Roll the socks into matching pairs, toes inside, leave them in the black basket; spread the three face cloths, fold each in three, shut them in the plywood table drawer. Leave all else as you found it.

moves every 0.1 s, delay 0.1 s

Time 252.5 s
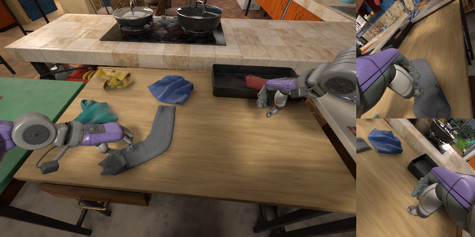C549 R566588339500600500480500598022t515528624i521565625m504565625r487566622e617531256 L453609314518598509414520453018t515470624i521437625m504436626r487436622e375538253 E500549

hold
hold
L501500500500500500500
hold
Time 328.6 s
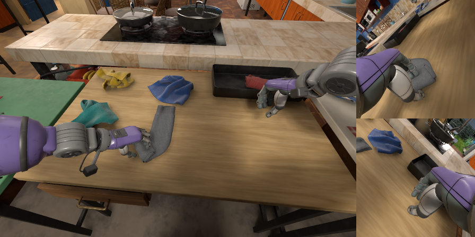C549 R566588339500600500480500598022t515528624i521565625m504565625r487566622e617531256 L464621322517598512420521444038t515479624i521427625m504426625r487426622e383541268 E500549

Li501499499
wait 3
L501502501501500499500t500498500i500500501m500502500r500503500
L502502501502500498500t500492500i499506501m500508500r500509500
L501501501502500498500t500489500i499510500m500511500r500513500
L501501501502500498500t500489500i500512500m500511500r500513500
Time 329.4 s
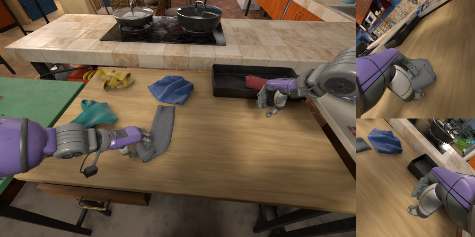C549 R566588339500600500480500598022t515528624i521565625m504565625r487566622e617531256 L464621322519597514420523444033t515477624i521428625m504429625r487429622e382542267 E500549

L501502502502500497500t500490500i500512500m500511500r500506499
L502503502502500496500t500497499i500503500m500501500
L501503501502500496500t501490497i500506498m500504499r500504500
L501503501503500496500t502485495i499509497m500505498r500505500
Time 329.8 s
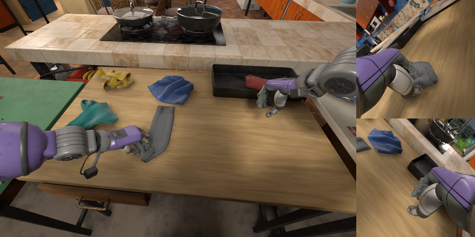C549 R566588339500600500480500598022t515528624i521565625m504565625r487566622e617531256 L465621323523596517422529445013t515467625i521439626m504439626r487440621e382545266 E500549

L502502501504500494500r500505500
L501503501504500493500
L500503501505500492500
L501503501506500491500
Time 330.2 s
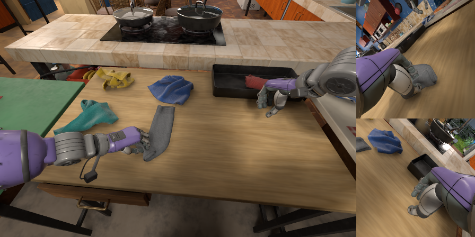C549 R566588339500600500480500598022t515528624i521565625m504565625r487566622e617531256 L466621323531592522424538447007t515463623i520440625m504441625r487444622e381549262 E500549

L501503501508500489500
L501503501509499488500
L500503500506499492500
L500502500503500497500t501490497
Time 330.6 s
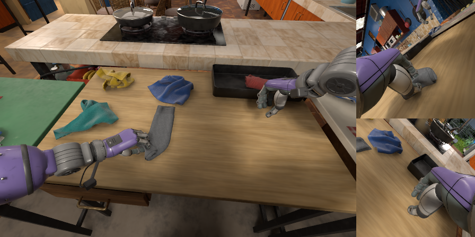C549 R566588339500600500480500598022t515528624i521565625m504565625r487566622e617531256 L467621324545584532432555452007t515462623i520440625m504441625r487444622e381558255 E500549

L500502501501500499500i500508497
hold
Lm501504499
hold
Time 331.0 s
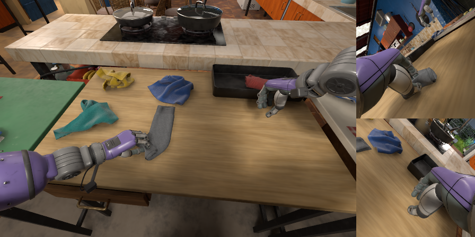C549 R566588339500600500480500598022t515528624i521565625m504565625r487566622e617531256 L467621324547581534433558453006t516462623i521440625m504441625r487444622e381559254 E500549

hold
L501500501498500502500
L501500501497500504500
L501500500497500505500
L501499500496500505500
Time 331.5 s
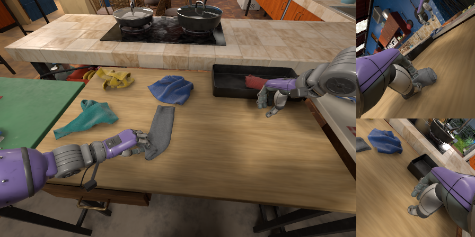C549 R566588339500600500480500598022t515528624i521565625m504565625r487566622e617531256 L467621324544584532431554452007t516462623i521440625m505441625r487444622e381558255 E500549

L502499501495500506500
L502499501495500506500
L502498500495500506500
L501498501495500507500t501489496m500504498
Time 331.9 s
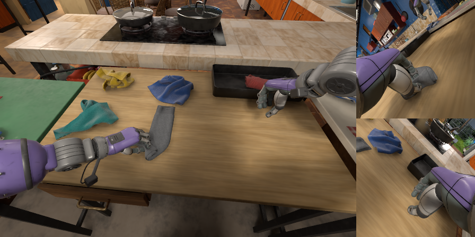C549 R566588339500600500480500598022t515528624i521565625m504565625r487566622e617531256 L467621324536589526427545448007t516462623i521440625m505441625r487444622e381554258 E500549

L501498501495501507500
L501498501495501508500
L501498501494500508500
L501498500494500508500e506480518
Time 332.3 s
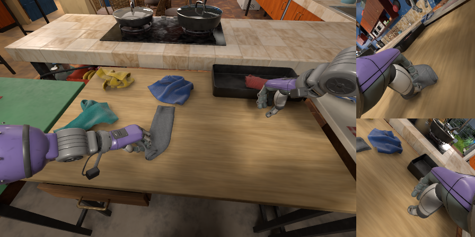C549 R566588339501600500480500598022t515528624i521565625m504565625r487566622e617531256 L467620324526595519422532446006t516462623i521440625m504441625r487444622e382547265 E500549

L501497501494500508500
L501497501494500509500
L501497501493500509500
L502497501493500509500
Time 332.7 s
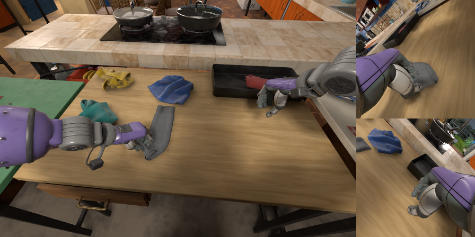C549 R566588339500600500480500598022t515528624i521565625m504565625r487566622e617531256 L467619324514599510419517443006t516462623i521440625m504441625r487445622e385538272 E500549

L502497502493499510500
L501497501493499510500r500501500
L502496502493498509500e512492513
L502496502493498509500e510498510
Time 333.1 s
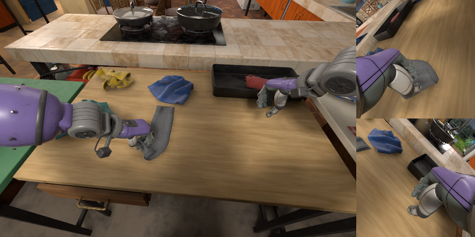C549 R566588339500600500480500598022t515528624i521565625m504565625r487566622e617531256 L467617324499600499419499441006t516462623i521441625m504441625r487445622e391530280 E500549

L502496501493498509500e510499510
L503495503493498509500e514495513
L504495503492497510500
L504495504492497510500
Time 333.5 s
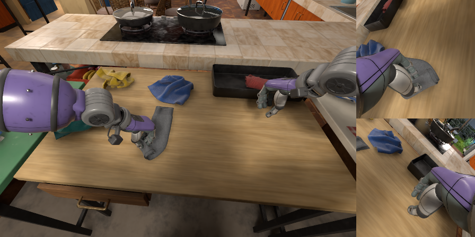C549 R566588339501600500480500598022t515528624i521565625m504565625r487566622e617531256 L467616325486598488423482439006t516462623i521441625m504442625r487445622e396529285 E500549

L503497504493498509500
L503497504493498509500
L503498503492497510500
L503499504493497510500
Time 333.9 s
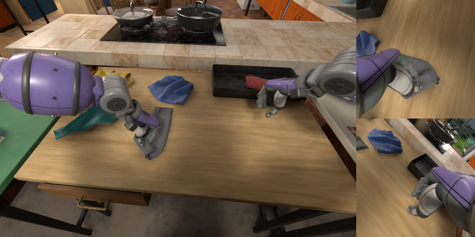C549 R566589339501600500480500598022t515528624i521565625m504565625r487566622e617531256 L468614325473593476429464440006t516462623i521441625m504442625r487445622e404526291 E500549

L504499504493496508500
L503499504492494507500
L503500505492494507500
L503501505493494507500
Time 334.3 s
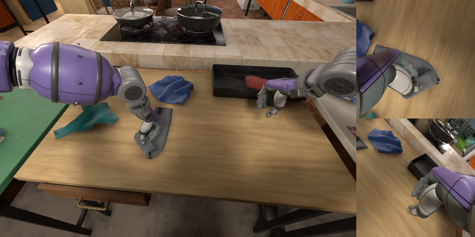C549 R566589339501600500480500598022t515528624i521565625m504565625r487566622e617531256 L469614327464586463439448440006t516462623i521441625m504442625r487445622e413525297 E500549

L503501505493493507500
L504500506493493506500
L504500506493494506500
L504501506493494506500
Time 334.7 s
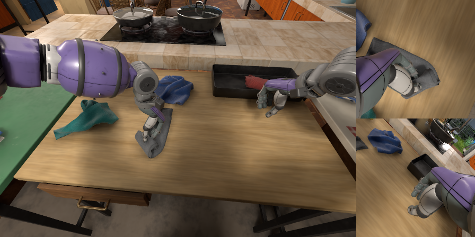C549 R566589339501600500480500598022t515528624i521565625m504565625r487566622e617531256 L471613329460577450450436441006t516462623i521441625m504442625r487445622e422527300 E500549

L504501506494495506500
L504501507494494506500
L504501506495493504500
L504501506497492502500
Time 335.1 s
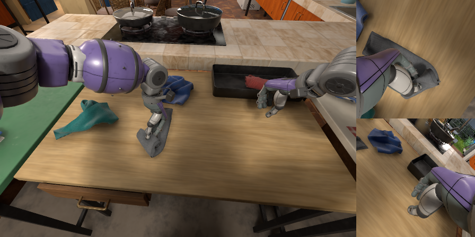C549 R566589339501600500480500598022t515528624i521565625m504565625r487566622e617531256 L472614331459568439462427444006t515462623i521441625m504442625r487445622e431530303 E500549

L503502507498491502500
L504503508498491501500
L504503508498491501500e512505502
L505503508499492501500e512505502
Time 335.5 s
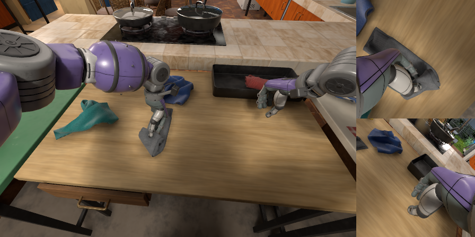C549 R566589339501600500480500598022t515528624i521565625m504565625r487566622e617531256 L474614334467565431471424442006t515462623i521441625m504442625r487445622e436533304 E500549

L505504508499492501500e513507502
L505504508498492501500
L504505509498493501500
L505506509499494501500
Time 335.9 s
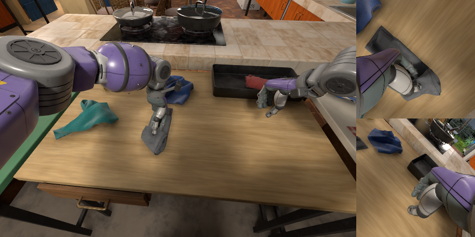C549 R566588339500600500480500598022t515528624i521565625m504565625r487566622e617531256 L477616337474562426479422441006t515462623i521441625m504442625r487445622e441536305 E500549

L506508508499495501500
L505507508499495500500
L503504504499497500500
hold
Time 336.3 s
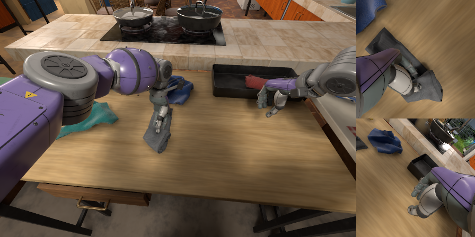C549 R566588339500600500480500598022t515528624i521565625m504565625r487566622e617531256 L479618341480561423485420441006t515462623i521441625m504442625r487445622e449541304 E500549

L500500500
hold
L500500501501500500500t501490497
L500501503508500498500t501496499i500502499m500499500r500496500
L500502504515500496500t500507500i500494500m500492500r500491500
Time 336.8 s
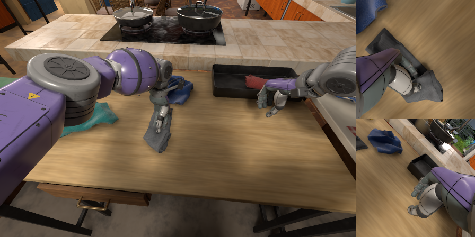C549 R566588339500600500480500598022t515528624i521565625m504565625r487566622e617531256 L479619341480562424485421440006t515462623i521441625m504442625r487445622e450542304 E500549

L500501503518500495500t500515501i500488501m500488501r500486500
L500500501518500495500t500516501i500488501m500488501r501491499
L500499501518499495500t500512501i500493500m499488501r500492500e473479497
L500499501517499495500t500504500i500495500m499490501
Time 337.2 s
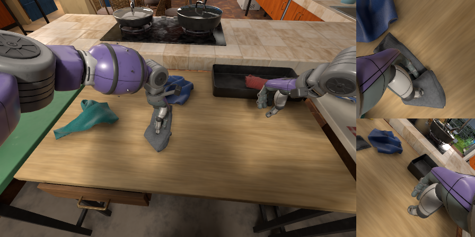C549 R566588339500600500480500598022t515528624i521565625m504565625r487566622e617531256 L480619343486583447479445419032t515478624i521431625m504431625r488431621e432531304 E500549

L500500501517500496500r500497500
L500499500517500496500t500499500e479493494
L499498499517500495500e474501492
L500498499516500495500t500495500i500501500m501500500r500504500e476506492
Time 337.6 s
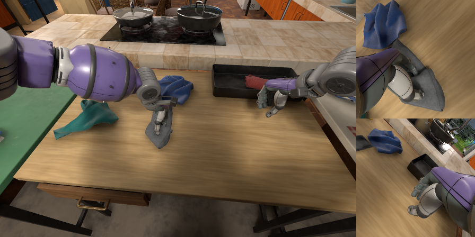C549 R566588339500600500480500598022t515528624i521565625m504565625r487566622e617531256 L480619344491594467477465409037t515478624i521428625m504425625r488428622e426527302 E500549

L500499499511500497500t501490498i500505499m501504499
L500499500505500499500t501485497i500508499m500506499r500503500
L500500500502500499500t501489497m500505499
Lt500496500i500503500r500502500
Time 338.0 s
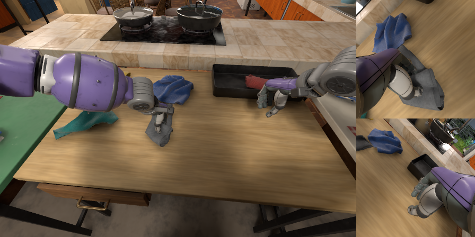C549 R566588339500600500480500598022t515528624i521565625m504565625r487566622e617531256 L480618344495598480475480405021t516467622i521434624m504429625r488432622e419528299 E500549

Lt500501501r500503500
Lt499503501r500503500
Lt499503501i500500501m500501501r500503500
Li500499501
Lt500502500i500499500
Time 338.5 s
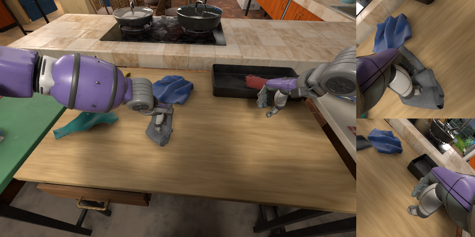C549 R566588339500600500480500598022t515528624i521565625m504565625r487566622e617531256 L480619344495598480475480405022t515469623i521434625m504431625r488436622e418528299 E500549

Li500501500m500501500r500502500
Lt500501501i500501500
L501500501t500501501i501500500r500501500
L502499506500500501500t500505501i500495500m500497500r500495500
L504499510t500513500i500488500m500490500r500486500
L503499508502500500500t500516500i500486500m500487500
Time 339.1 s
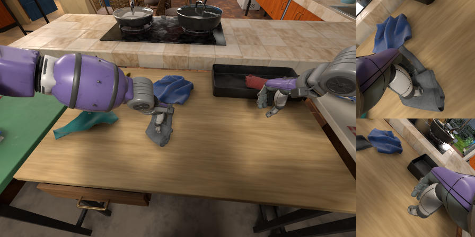C549 R566588339500600500480500598022t515528624i521565625m504565625r487566622e617531256 L480618345495598480475480405024t515471624i521433625m504431625r488437622e419528300 E500549

L501500504t500513500i500489500r500487500
L500499502503500499500r500491500
L501499503503500499500i500498500
L501499503503500499500r500498500
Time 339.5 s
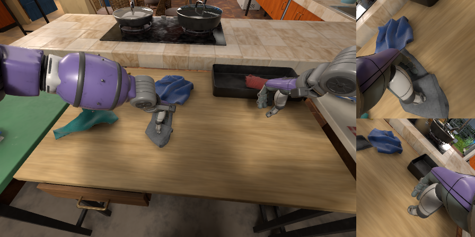C549 R566588339500600500480500598022t515528624i521565625m504565625r487566622e617531256 L481618347495598483475483405054t515488624i521419625m504419625r487420622e420529300 E500549

L501499503
L500499502502500500500
L500499502503500500500
hold
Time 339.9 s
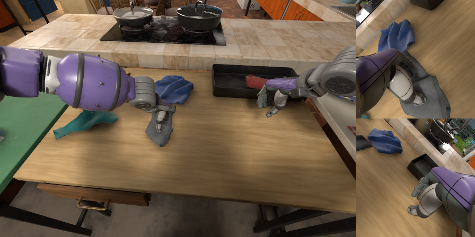C549 R566588339500600500480500598022t515528624i521565625m504565625r487566622e617531256 L482618349496599487475486404056t515489624i521418625m504418625r487418622e420529300 E500549

hold
hold
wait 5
L500496500502500499500
L500492500504500498500
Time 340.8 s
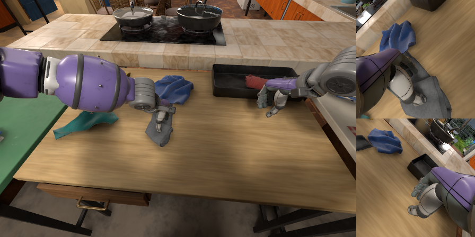C549 R566588339500600500480500598022t515528624i521565625m504565625r487566622e617531256 L482617349496599489475488404056t515489624i521418625m504418625r487418622e419529299 E500549

L500490499506500498500
L500490499506500498500
L500490499507500498500
L500490498508500497500e490498495
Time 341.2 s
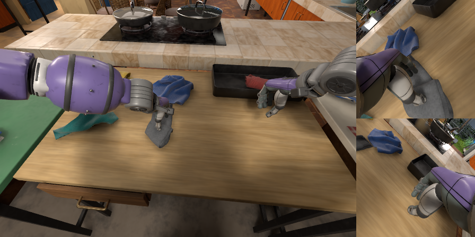C549 R566588339500600500480500598022t515528624i521565625m504565625r487566622e617531256 L482614349499600496475496403056t515489624i521418625m504418625r487418622e416529298 E500549

L499492497507502497500
L499493497507505498500
L499495494506506498500
L500495492506506497500
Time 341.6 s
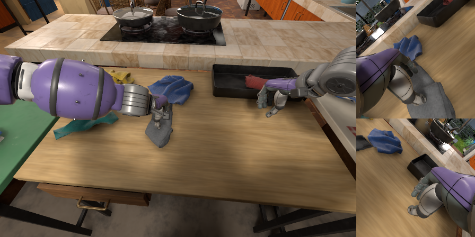C549 R566588339500600500480500598022t515528624i521565625m504565625r487566622e617531256 L482610349503600508472508404056t515489624i521418625m504418625r487418622e411529296 E500549

L499495490506506498500
L499496488506506498500
L499497488505505498500
L499499487504505498500
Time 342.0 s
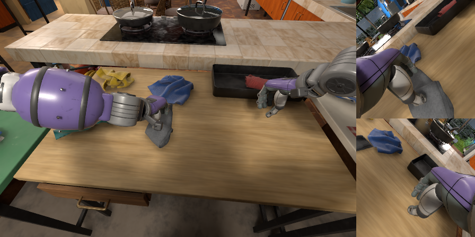C549 R566588339500600500480500598022t515528624i521565625m504565625r487566622e617531256 L482608345507598516464518409056t515489624i521418625m504418625r487418622e405531292 E500549

L499500489504505498500
L498499491503504499500
L499499494
hold
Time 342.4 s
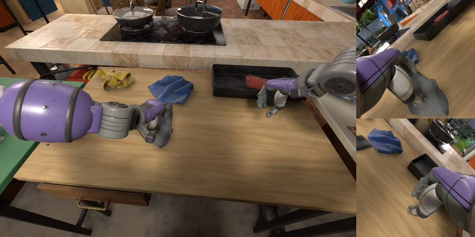C549 R566588339500600500480500598022t515528624i521565625m504565625r487566622e617531256 L481607340511597522458524413056t515489624i521418625m504418625r487418622e400534288 E500549

hold
hold
hold
L498502497501500499500t500497500i500503500m500503500r500503500
L496503493502501499500i500502500m500501500r500504500e494502495
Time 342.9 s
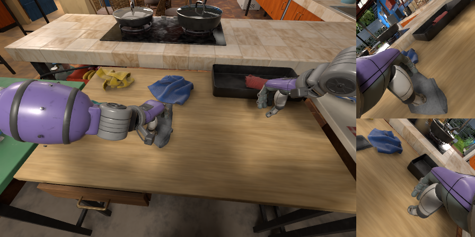C549 R566588339500600500480500598022t515528624i521565625m504565625r487566622e617531256 L481607339511597522457524413055t515489624i521418625m504418625r487418622e399534287 E500549

L494504491503501499500t500492500i500504500m500502500r500504500
L494504491503501499500t500497500m500503500
L494506492502502498500t500496500i500503500m500502500
L494507492502502498500t500501500i500501500m500502500
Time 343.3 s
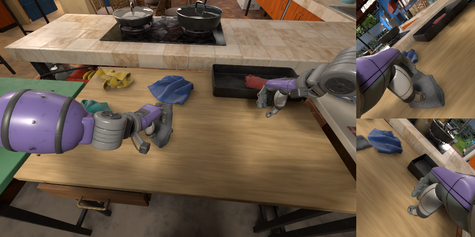C549 R566588339500600500480500598022t515528624i521565625m504565625r487566622e617531256 L479609336513596525457528414047t515483625i521422625m504421625r488422622e397536285 E500549

L495508492503502498500
L496509493504502498500
L496510495504502498500
L497510496503502499500
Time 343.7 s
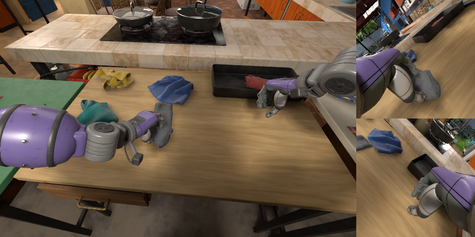C549 R566588339500600500480500598022t515528624i521565625m504565625r487566622e617531256 L477612333516594529455533417046t515484625i521423625m504423625r488422622e393541281 E500549

L499511499502502499500
L501513501
L502513502500500500500
L502511504499500501500
